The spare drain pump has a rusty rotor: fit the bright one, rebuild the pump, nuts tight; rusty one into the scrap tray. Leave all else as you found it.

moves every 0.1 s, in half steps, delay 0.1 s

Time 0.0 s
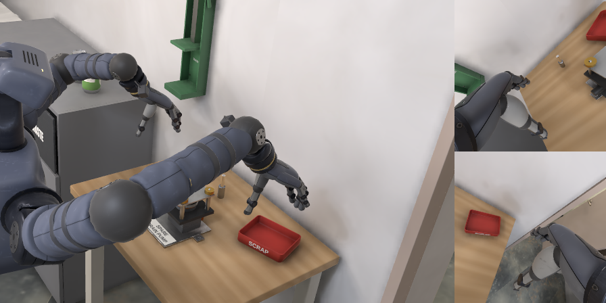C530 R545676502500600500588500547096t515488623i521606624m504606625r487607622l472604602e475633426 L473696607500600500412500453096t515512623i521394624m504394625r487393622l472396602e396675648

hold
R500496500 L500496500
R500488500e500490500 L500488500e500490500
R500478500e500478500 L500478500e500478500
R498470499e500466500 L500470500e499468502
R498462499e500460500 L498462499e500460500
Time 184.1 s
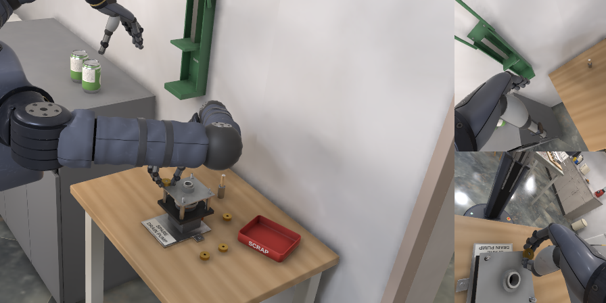C530 R484708563500600501405501469017t515532624i524562625m507564625r490543556l478542551e510639502 L443641618500600500424500435096t515512623i521394624m504394625r487393622l472396602e359622642

R497500505498394499500e466476584
R496498502498392499500
R496500502498392499500e471488556
R496500502498394499500e477480545
R494498501498394499500
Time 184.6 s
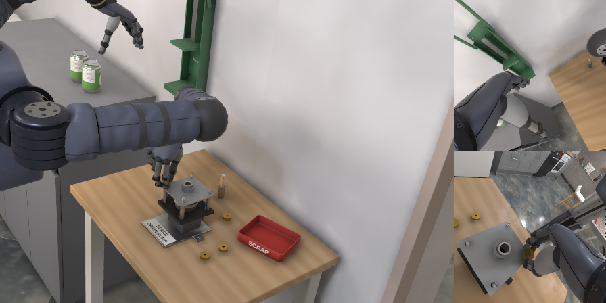C530 R484708564500600501475501403016t515532624i524562625m507564625r490543556l478542551e502634518 L443642619500600500424500435096t515512623i521394624m504394625r487393622l472396602e360622642

R496500499498398499500
R496500499498434499500
R496500499498474499500
R497500498
Rt500519494
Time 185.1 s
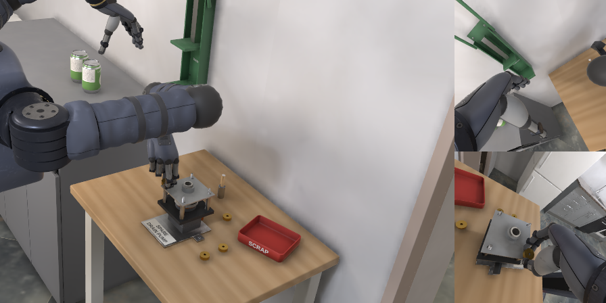C530 R484708564500600500534500406016t514532624i524561625m507565625r490543556l478542551e501631521 L443641619500600500424500435096t515512623i521394624m504394625r487393622l472396602e359622642

R497500498500502500500t500515495i498494498m499491497e499496502
R497498498500510500500t500506498i499498499m500497499e499496502
R497498498499524502500t500499500i500501500m500501500e501506498
R497500498499556502500t500498500i501502500m500502500
R497500498500588500500t500497500i500503500m500503500e510520485
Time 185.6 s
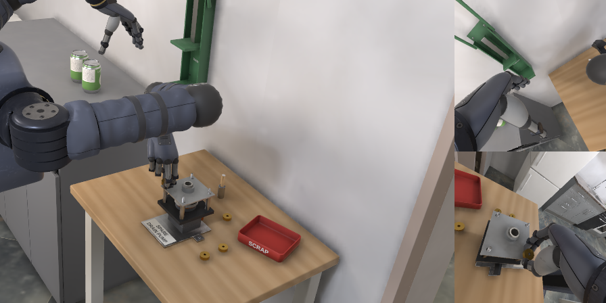C530 R484708564500600500526500404019t514530624i524562625m507565626r490543556l478542551e501631521 L443641619500600500424500435096t515512623i521394624m504394625r487393622l472396602e359622642

R498500499500602500500t500497500i500503500m500503500
R500498500500604500500i500502500m500502500e521516463
R501500498500602500500i500502500r500500501
R501500498502602501500t501499500r500499502l500500503e529512444
R501500498502602501500t501499500i499502500r500498506l500499504
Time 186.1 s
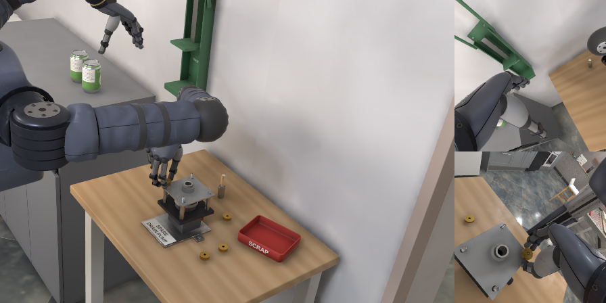C530 R484708564500600500433500426026t514527624i525567625m507569626r490543556l478542551e507637510 L443641619500600500424500435096t515512623i521394624m504394625r487393622l472396602e359622642

R501500498500602500500r500499504l501498506e530504418
R500500500500604500500l500499503
R500498500502604501500r500498503e524496409
R499500497502602501500r500498504l500500502
R499500497501600498500e513478414
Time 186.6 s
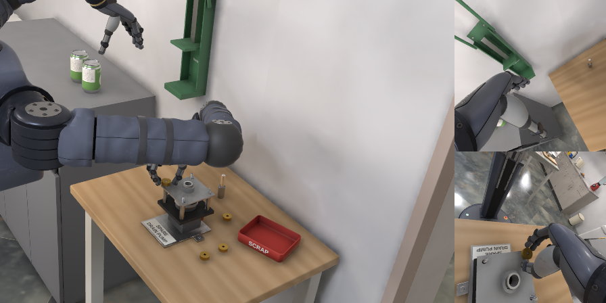C530 R484708564500600499400500506028t515526624i524568625m507569626r490541561l478540556e513638492 L443641619500600500424500435096t515512623i521394624m504394625r487393622l472396602e359622642

R498498499501594498500r500500502
R498498499502588501500r500501501e503462443
R498498499502576501500r500501501l501499501
R497500501502556501500e497446491
R497500501500544500500
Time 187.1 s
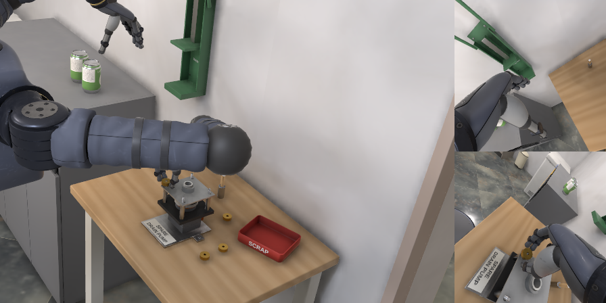C530 R484708563500600500443500582028t515526624i524568625m507569626r490540566l479539559e514626475 L443641618500600500424500435096t515512623i521394624m504394625r487393622l472396602e359621642

R501498503500542500500
R500500500500540500500e493460510
R497500498499542502500e499498494
R497500498499548502500e507542473
R501500498500552500500
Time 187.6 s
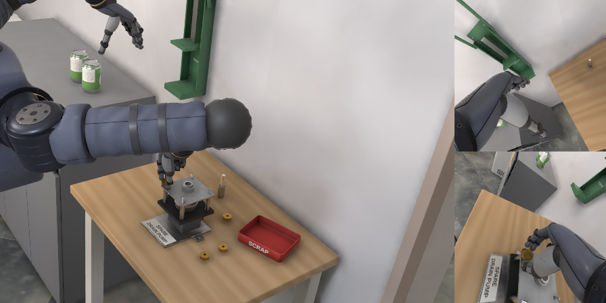C530 R483708564500600499474500597028t515526624i524568625m507569626r490540566l479539559e513619476 L443641619500600500424500435096t515512623i521394624m504394625r487393622l472396602e359622642

R504500501501554498500
R502500501501566498500
R499500502500586500500e502550528
R499498504500600500500
R499498504500604500500e495538581
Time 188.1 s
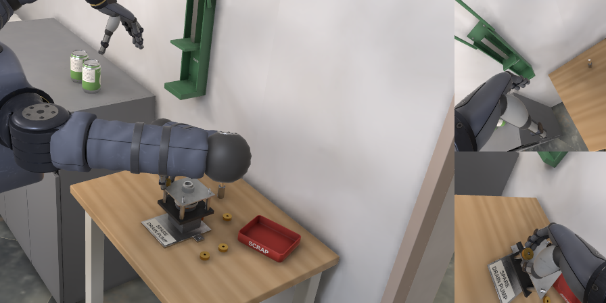C530 R484708563500600500544500590028t515526624i524568625m507569626r490540566l479539559e514636478 L443641618500600500424500435096t515512623i521394624m504394625r487393622l472396602e360622642

R499500502500604500500e488528599
R500502500498604499500
R500502500498604499500e476536595
R497500501497604501500e470506596
R497502498497604501500e467466597
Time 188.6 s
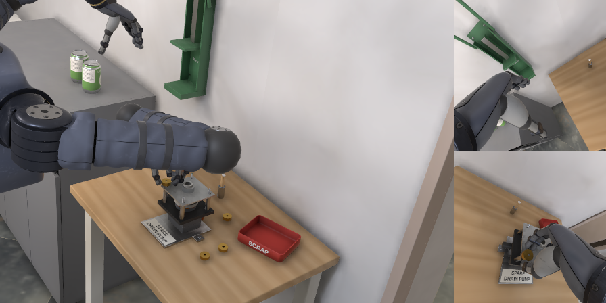C530 R484708564500600501599500513028t515526624i524568625m507569626r490540566l479539559e509643502 L443641619500600500424500435096t515512623i521394624m504394625r487393622l472396602e360622642

R498502499497602501500e466444588
R500500500497580501500e473450564
R500498500497540501500
hold
R501498498
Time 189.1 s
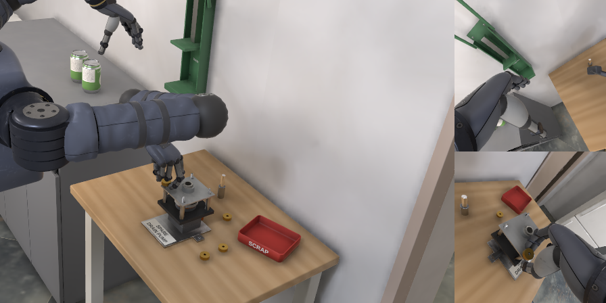C530 R484708564500600500586500450028t515526624i524568625m507569626r490540566l479539559e504634515 L443641619500600500424500435096t515512623i521394624m504394625r487393622l472396602e359622642

hold
R499500502500498500500t500504500i500496500m499494500e499492502
R499500502500496500500e498484503
R500498500500492500500t500504500i500496500m500494499e499480502
R500498500500488500500t500504500i500496500m500499499e499480502
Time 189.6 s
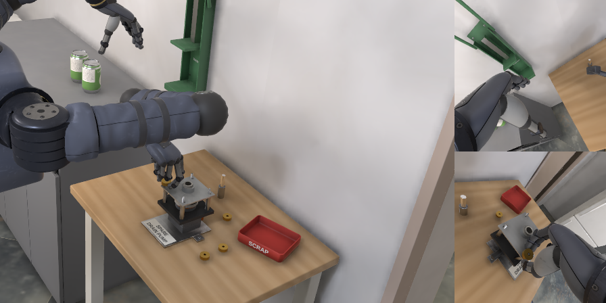C530 R484708564500600500588500452022t515529624i524565625m506565626r490540566l479539559e504631516 L443641619500600500424500435096t515512623i521394624m504394625r487393622l472396602e360622642

R501500498500466500500t500506498i500498499m500495498e503474492
R500500500500430500500t501513496i499495498m500492497r500500497l500500498
R501500498500406500500t501514495l501500497
R501500498502398501500r500500497
R501498498502396501500i499496499r500500497l501501497
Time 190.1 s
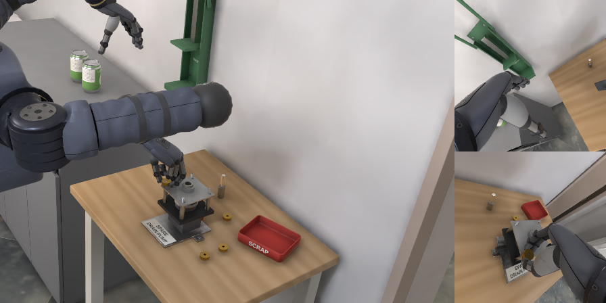C530 R484708564500600499600500497018t516530624i523562624m506563625r490540564l479539558e506626510 L443641619500600500424500435096t515512623i521394624m504394625r487393622l472396602e359622642

R501498498501396498500t499515496i499495499m499492497r500500497e524470417
R501498498501396498500t499518494i499493498m499491496r500500497l500500498
R500498500500396500500t499519494r500500497l500500498e521500395
R503500499502398501500l500500498
R503500499502398501500t499519494i499492498m500489496r500501497l500501498
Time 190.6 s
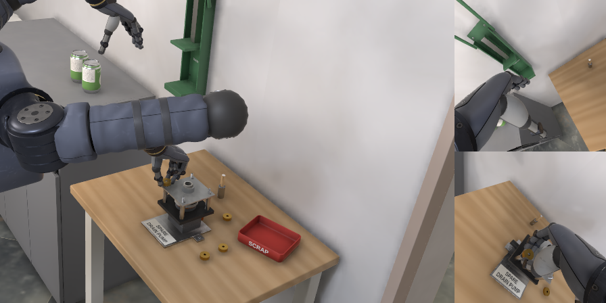C530 R483708564500600499549501587017t516531624i523562624m506563625r490540559l479540554e513620482 L443641619500600500424500435096t515512623i521394624m504394625r487393622l472396602e359622642

R503498499502416501500
R503498502502450501500
R502500504500474500500r499501499l500501499
R503500502500482500500
R503500502499482502500
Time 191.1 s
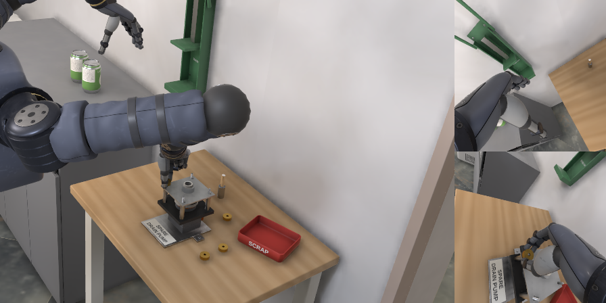C530 R483708563501600500497500600017t516530624i523561625m506562625r490541557l478541552e512612480 L443641619500600500424500435096t515512623i521394624m504394625r487393622l472396602e359622642

R503500502499482502500t498520493i499493498m500490496r500502499
R502500501500482500500t498518494i500494498m500491497e487470523
R502500501500482500500t498520493i499493498m500490496e490478518
R503500502500482500500e494488513
R505500503500482500500i499494498e501502503
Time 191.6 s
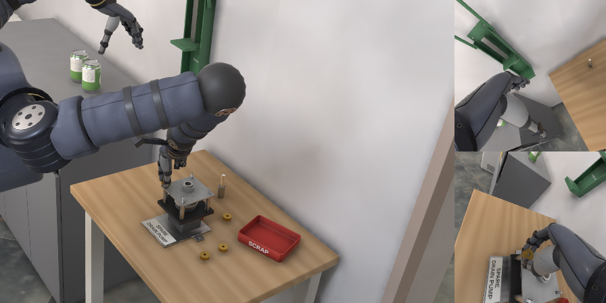C530 R483708563500600500477500597017t516531624i524561625m506563625r490543556l478542551e508604486 L443641619500600500424500435096t515512623i521394624m504394625r487393622l472396602e360622642

R505500503500482500500
R502500504500474500500
R502500504500462500500
R503500502500454500500e523606453
R503500502500452500500
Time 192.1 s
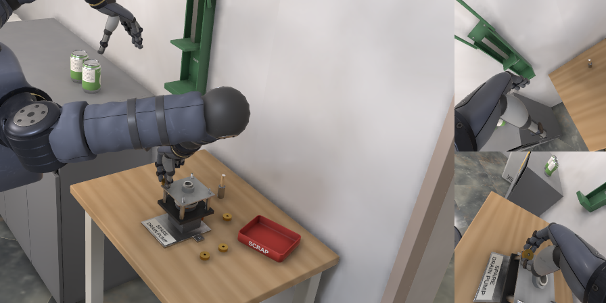C530 R483708563500600500456500590017t516530624i524561625m507562625r490543556l478542551e513617479 L443641618500600500424500435096t515512623i521394624m504394625r487393622l472396602e359622642

R503500502500442500500
R502500504499424502500
R502500504499410502500
R502500504499402502500e493530573
R502500504500396500500
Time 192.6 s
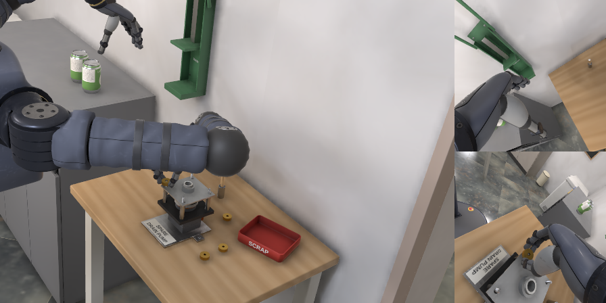C530 R484708563500600500411500546017t516531624i524562625m507563625r490543556l478542551e514634481 L443641618500600500424500435096t515512623i521394624m504394625r487393622l472396602e359622642

R499500504498394499500e481512598
R499500504498396499500
R498500503497396501500e471500592
R498500503497396501500t497519493
R498498503498396499500e468490571
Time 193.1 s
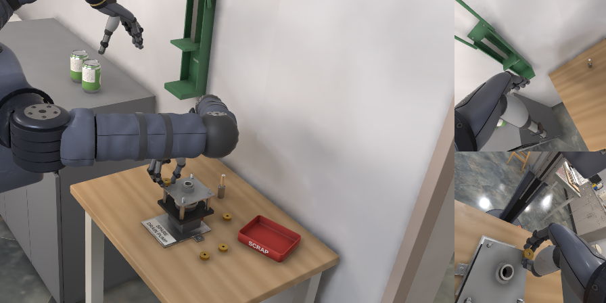C530 R484708563500600501418500443017t516531624i524562625m507564626r490543556l478542551e507637509 L443641618500600500424500435096t515512623i521394624m504394625r487393622l472396602e360622642

R496496502498394499500
R496494502498394499500e473480550
R496494499498396499500
R496494499498396499500t501518494m499487495e482474529
R496496499498408499500
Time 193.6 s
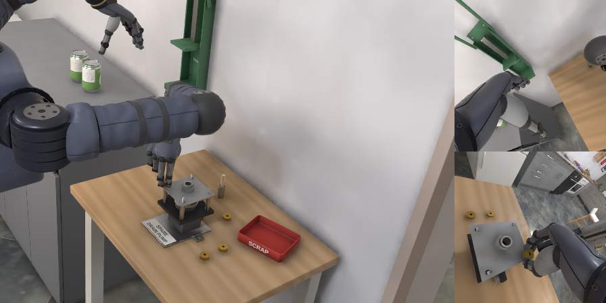C530 R484707564499600501492501400016t513532623i524562625m507565626r490543556l478542551e502633519 L443641619500600500424500435096t515512623i521394624m504394625r487393622l472396602e360622642

R497496498498448499500
R497498498498484499500
hold
hold
R498486499500516500500
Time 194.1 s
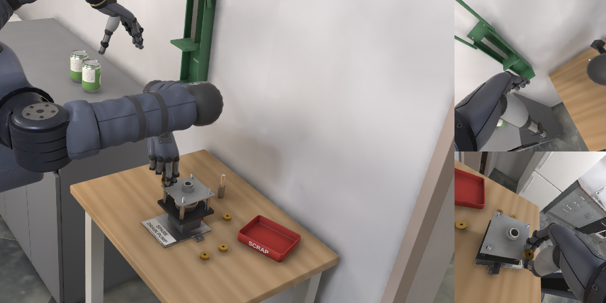C530 R484707564500600500534500406016t514532624i524562625m506564626r490543556l478542551e501630521 L443641619500600500424500435096t515512623i521394624m504394625r487393622l472396602e359622642

R500472500501528498500t501516495i499494498
R518462505501522498500t502518494i499493498m499487494
R538460512500514500500t501512497i499497499m500490496
R541472514502538501500e502490497
R541490514502568501500e503506495
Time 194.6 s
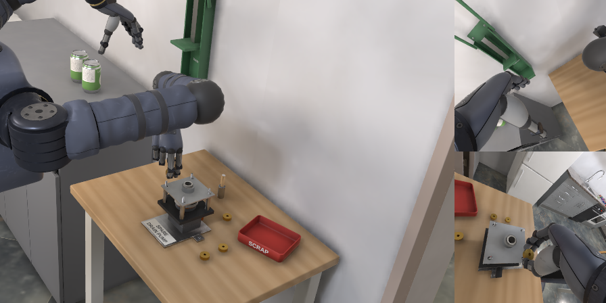C530 R488700565500600500518500402017t514531624i524561625m506564626r490543556l478542551e502628519 L443641619500600500424500435096t515512623i521394624m504394625r487393622l472396602e359622642

R554498517502586501500t502514496i499496499m499490496e505520493
R566500521503594502500t502516494i499495498m499489495e506526492
R575500525504596501500t502519494i499494498m499488495e503528499
R579500526504594501500i499493498e498528506
R580500528504594501500t502519494e493526514
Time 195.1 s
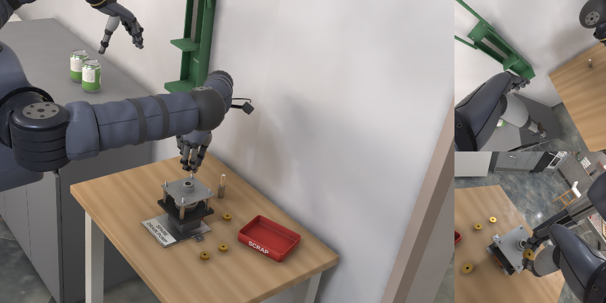C530 R504698571500600503443502418017t515531624i523562625m506564626r490543556l478542551e502633518 L443641619500600500424500435096t515512623i521394624m504394625r487393622l472396602e359622642

R580500528504596501500
R572504526504596501500
R563506522504594501500
R555512519504594501500
R552520516504594501500e536508440
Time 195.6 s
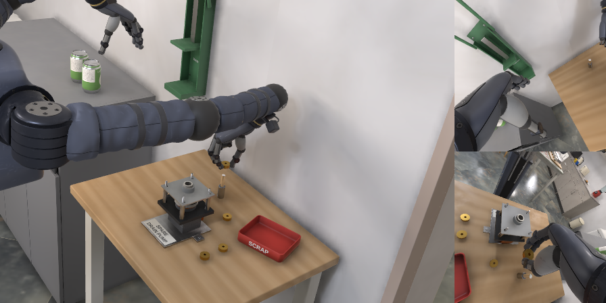C530 R525699579502600505400502504016t515532624i524562625m506564626r490543556l478542551e502641518 L443641619500600500424500435096t515512623i521394624m504394625r487393622l472396602e359621642

R552540516504588501500
R551562518506580502500
R536580515506570502500
R519592508504562501500
R508596503504560501500e514538441
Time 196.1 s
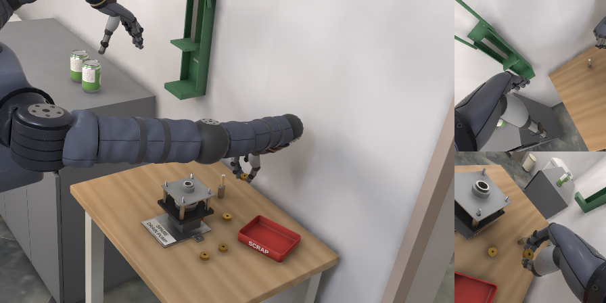C530 R537712583503600506427499568016t515532624i524562625m506564626r490543556l478542551e506647508 L443641619500600500424500435096t515512623i521394624m504394625r487393622l472396602e360622642

R500592500506560502500e511532445
R496576499506550502500
R494558501504536501500
R497540501503520499500
R497526501501508498500t500512496i499496499m500490496
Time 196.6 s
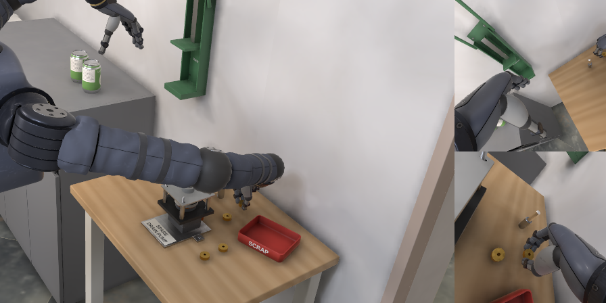C530 R538734583504600507468495594016t515532624i524562625m506564626r490543556l478542551e508656497 L443641618500600500424500435096t515512623i521394624m504394625r487393622l472396602e359622642

hold
hold
R500500500m499491496
hold
hold
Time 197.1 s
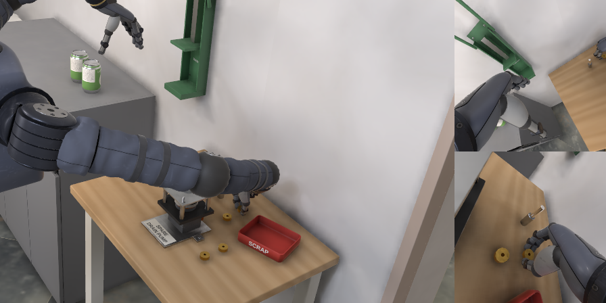C530 R538738583505600507471494596017t515531624i523562625m506564625r490543556l478542551e508658497 L443641619500600500424500435096t515512623i521394624m504394625r487393622l472396602e359622642

R499502502t500510497i500497499m500493497
Rt500503499i500499499m500498499
Rt500499500i500501500m500501500
R500496500t500498500i500502500m500502500
R501474498t500497500i500503500m500503500
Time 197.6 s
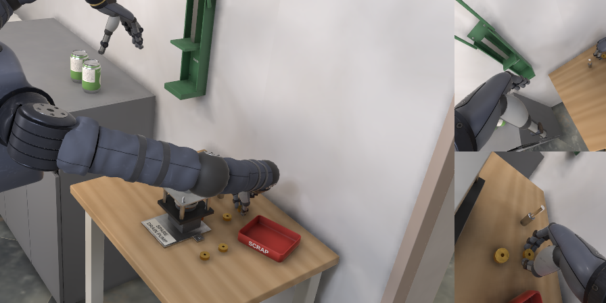C530 R538738583505600507471494596020t515530624i524563625m505565626r490543556l478542551e508658497 L443641619500600500424500435096t515512623i521394624m504394625r487393622l472396602e359622642

R501448498t500496500i500505500m500504500
R498428499t500491501i500511501m500509500r500498504l500499501e519448479
R497420501m501508500l501498505e516442480
R500416500t500494500r500498507l500499504e514446480
R498416499r500500504l500499503e511446481
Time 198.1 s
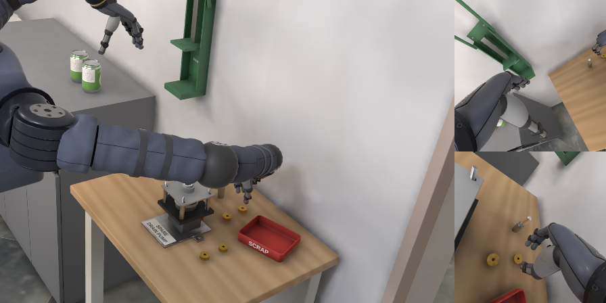C530 R538724583505600508471494596037t515521625i524573626m506574626r490541559l478540553e511648492 L443641619500600500424500435096t515512623i521394624m504394625r487393622l472396602e360622642

R491416496r500500504l500500502e508442474
R479420488499504502500r500500502
R465434481499522502500r500500502l501500502
R452452474498540503500r500500502
R454472478499540504500l500500502e494414474
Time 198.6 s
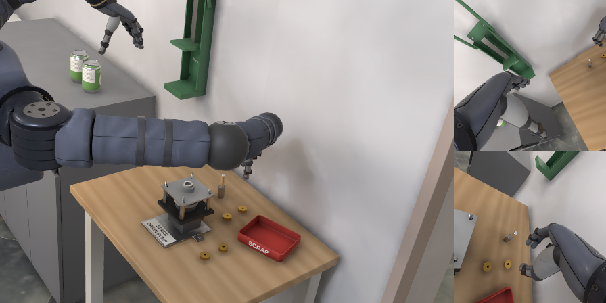C530 R532701580506600506482495598041t515519624i524575626m506575626r490541564l479540557e514626481 L443641619500600500424500435096t515512623i521394624m504394625r487393622l472396602e359621642

R467488484501532503500r500499501
R475498490498526503500
R477500491498524503500
R478502490501524503500e477432530
R476498486501524503500l501499501e476440527
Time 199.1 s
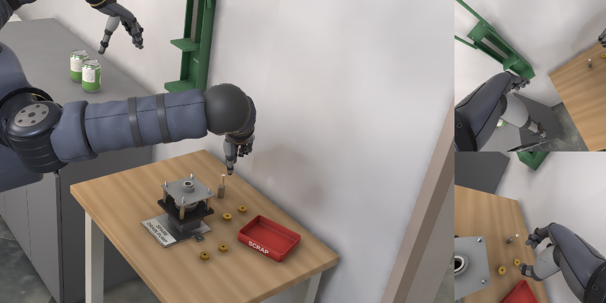C530 R524699576505600504510495599041t515519624i524575626m506575626r490540566l478540559e510607484 L443641619500600500424500435096t515512623i521394624m504394625r487393622l472396602e360622642

R473500483498524503500e486466510
R466504482497530505500e505506482
R462508481499536504500e520542458
R462506478501538503500e521556459
R454506475499542502500e518556466
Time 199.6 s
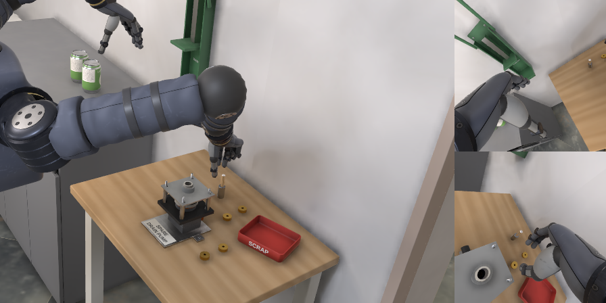C530 R515700571503600502538497593041t515519624i524575626m506575626r490540566l479539560e511610479 L443641619500600500424500435096t515512623i521394624m504394625r487393622l472396602e359622642

R440508471498554503500e516560484
R432510465498560503500e510542507
R441508469498552503500e502520528
R459508479498538503500e500508532
R481504489499518502500
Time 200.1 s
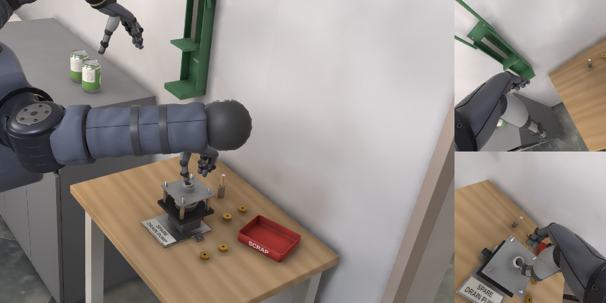C530 R499701563501600501576499566041t515519624i524575626m506575626r490540566l479539560e513620480 L443641619500600500424500435096t515512623i521394624m504394625r487393622l472396602e359622642

hold
hold
hold
R501512498
R503524499
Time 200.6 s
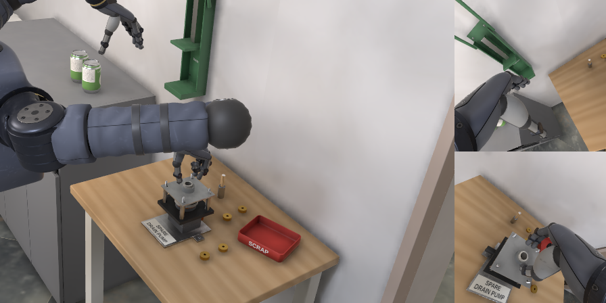C530 R498702562500600500578500562041t515519624i524575626m506576626r490540566l479539560e513620481 L443641619500600500424500435096t515512623i521394624m504394625r487393622l472396602e359622642

R503528499
R501526498
R501522498
R500514500
R497506501
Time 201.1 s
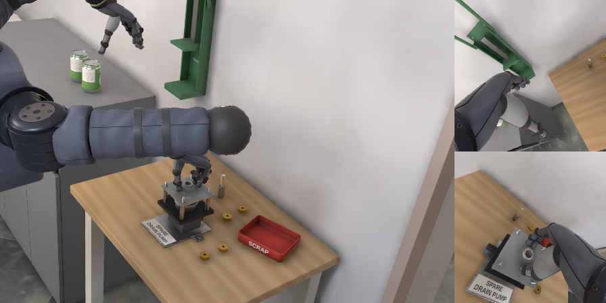C530 R499709561500600500578500562041t515519624i524575626m506575626r490540566l479539560e514624482 L443641619500600500424500435096t515512623i521394624m504394625r487393622l472396602e359622642

hold
Ri500501500
R500502500t500499500
Rt500504501i500495500m500495500
Rt500511500i500489500m500488500
Rt501507499i500495499m500496499l500500499
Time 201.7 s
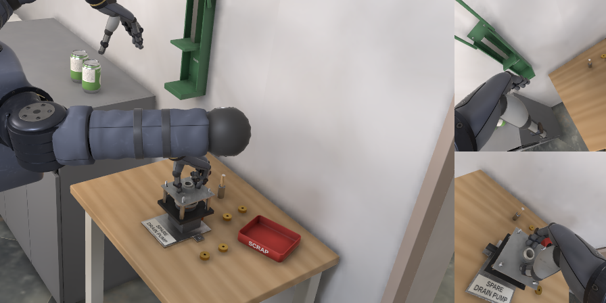C530 R499709562500600500578500562039t514520625i523573626m506573626r490540566l479539560e514625482 L443641619500600500424500435096t515512623i521394624m504394625r487393622l472396602e359622642

Rt502519495i499491497m499492497r500500497l500500498
Rt503525492i499488496m499490495l501500497
Rm499489496r500500497
Rr500500497l501501497
R500490500i498488497r500500497
